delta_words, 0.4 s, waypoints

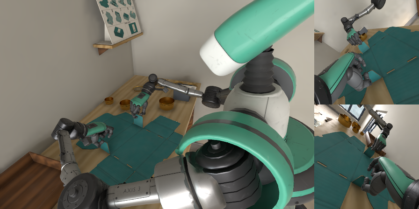R -106 561 778, -16 97 -19, -57 -25 -78, 11, tips 16 31 102, 17 70 107, 6 44 74, -10 40 66, -22 39 60. L -241 563 601, 14 97 20, -58 24 -78, 9, tips 16 -32 101, 17 -70 108, 6 -43 75, -10 -40 66, -21 -39 60. Base. Camera 628, -1 52 85, 100 1 0

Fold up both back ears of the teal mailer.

R left 22 down 14 near 30 tipnear 2 tipleft 1 open 7t502492505i500499500m500500500r500500500l500500500 L right 22 down 16 away 30 tipaway 2 tipright 2 open 8t501508506i500500500m500500500r500500500l500500500 B500500500
